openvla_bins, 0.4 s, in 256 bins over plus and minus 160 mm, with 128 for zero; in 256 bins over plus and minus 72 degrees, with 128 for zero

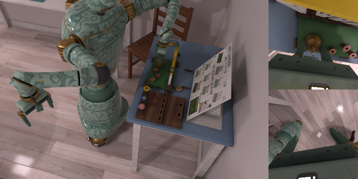R -407 106 963, -3 65 76, -59 60 -53, 110. L 175 -196 1473, -4 65 76, -26 73 -64, 47. Base. Camera 1038, 3 -65 -76

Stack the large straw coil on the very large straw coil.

128 128 128 128 128 128 255 128 130 131 128 128 128 87 128 128 128
